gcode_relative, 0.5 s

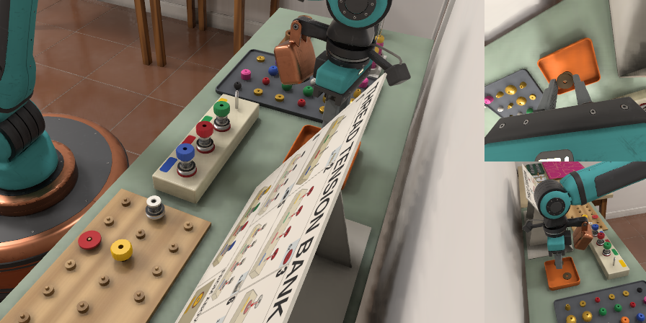R 784 313 83, -1 0 -100, 17 -99 0, 31. Camera 1079 -226 536, -50 54 -68, 72 70 2

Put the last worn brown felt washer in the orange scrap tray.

G91 G1 X4.6 Y0.0 Z-10.0 A0.0 B0.0 C0.0 S24.9
